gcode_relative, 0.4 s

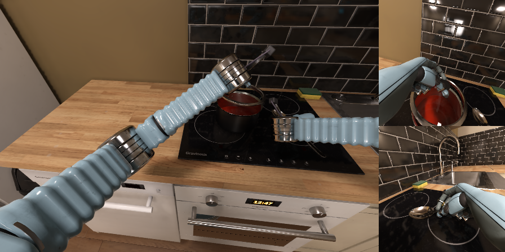R 675 -344 24, 67 15 -72, 27 -96 5, 0, tips 15 79 126, 26 96 127, 6 94 127, -10 64 58, -22 63 51. L 693 -126 183, 28 -70 -66, -93 -37 0, 34, tips 16 -61 127, 25 -113 128, 7 -111 127, -10 -65 58, -22 -62 51. Camera 129 8 446, 75 8 -66, 11 -99 0

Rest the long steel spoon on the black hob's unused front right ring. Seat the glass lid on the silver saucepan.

T1 G91 G1 X-0.1 Y0.8 Z1.2 A0.0 B0.0 C0.0 S5.0
T1 M100 (thumb) -1.2 -9.7 2.3
T1 M100 (index) 1.5 8.0 2.1
T1 M100 (middle) 0.2 5.9 1.9
T2 G91 G1 X0.0 Y0.1 Z0.0 A0.0 B0.0 C0.0 S19.3
